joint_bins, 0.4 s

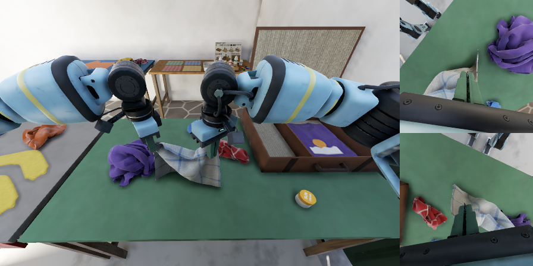R joints 119 20 -86 102 -80 95 -132, 431 -37 1066, -1 1 -100, -57 82 1, 2. L joints 121 37 -89 107 100 -94 14, 458 152 1063, -1 0 -100, 83 55 -1, 2. Torso joints 454. Base. Head 0 41. Camera 169 0 1376, 75 0 -66, 0 -100 0

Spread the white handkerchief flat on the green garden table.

136 131 140 109 135 144 65 13 139 124 136 121 140 116 148 6 128 128 128 128 128 128
